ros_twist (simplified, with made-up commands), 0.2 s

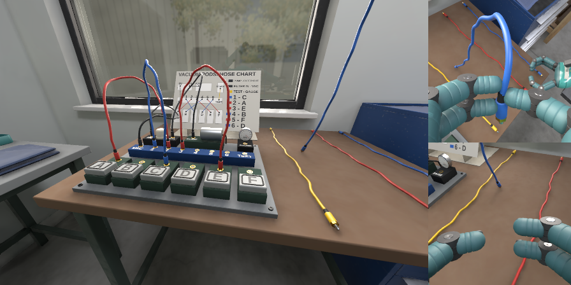R 426 -438 167, 82 31 -47, 35 -94 -2, 25, tips 0 -22 129, 12 20 130, -12 20 130. L 491 -234 430, 25 -66 -71, -84 -51 18, 2, tips 0 12 130, 12 -6 132, -12 -8 130. Base. Head 0 23. Camera 201 0 251, 92 0 -39, 0 -100 0

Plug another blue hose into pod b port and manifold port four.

right_twist: {linear: {x: 0.000, y: 0.000, z: 0.000}, angular: {x: 0.00, y: 0.00, z: 0.00}}
right_gripper: {position: 0.026}
right_thumb: {thumb_x: 0.000, thumb_y: 0.000, thumb_z: 0.000}
right_index: {index_x: 0.000, index_y: 0.000, index_z: 0.000}
right_middle: {middle_x: 0.000, middle_y: 0.000, middle_z: 0.000}
left_twist: {linear: {x: -0.001, y: 0.000, z: 0.071}, angular: {x: 0.00, y: 0.00, z: 0.00}}
left_gripper: {position: 0.000}
left_thumb: {thumb_x: 0.000, thumb_y: 0.000, thumb_z: 0.000}
left_index: {index_x: 0.000, index_y: 0.000, index_z: 0.000}
left_middle: {middle_x: 0.000, middle_y: 0.000, middle_z: 0.000}
cmd_vel: {linear: {x: 0.000, y: 0.000}, angular: {z: 0.00}}
head: {pan: 0.00, tilt: 0.00}
